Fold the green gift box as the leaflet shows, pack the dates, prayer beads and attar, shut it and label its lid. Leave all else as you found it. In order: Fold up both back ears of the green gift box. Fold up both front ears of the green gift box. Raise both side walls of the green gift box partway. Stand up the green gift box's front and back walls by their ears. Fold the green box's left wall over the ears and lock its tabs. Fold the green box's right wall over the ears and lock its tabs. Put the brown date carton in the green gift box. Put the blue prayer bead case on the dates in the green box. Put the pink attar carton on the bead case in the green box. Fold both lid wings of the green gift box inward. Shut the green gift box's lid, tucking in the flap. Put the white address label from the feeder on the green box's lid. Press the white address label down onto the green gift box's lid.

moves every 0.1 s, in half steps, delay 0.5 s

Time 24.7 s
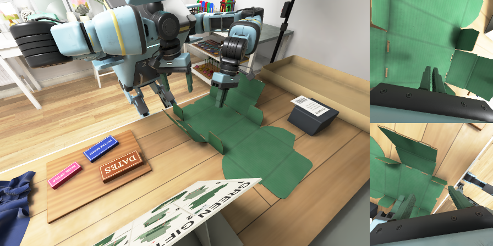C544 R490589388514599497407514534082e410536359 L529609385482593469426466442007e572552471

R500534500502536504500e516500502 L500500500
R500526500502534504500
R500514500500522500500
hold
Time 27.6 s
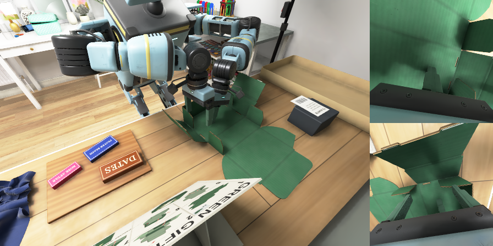C544 R508606365506600492439510579100e429543360 L523625381482591462427462443000e570560467

R552502435510500507500
R551508438509500505505
R538520452507500506500
R521538473508500507500
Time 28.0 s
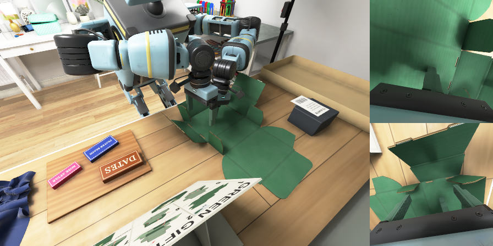C544 R509601364504600495438507578105e430541361 L523625381482591463427462443000e570560467

R509536487507500506500
R504518494
hold
R501502497
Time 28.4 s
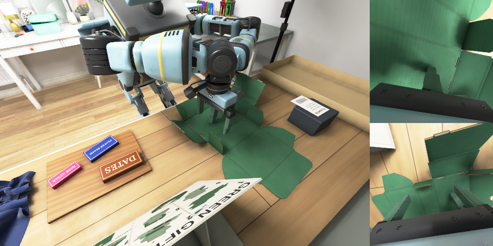C544 R519599351499600501438498579110e444545366 L523625381482591463427462443000e570560467

hold
R502530495
R501574493
R496578500
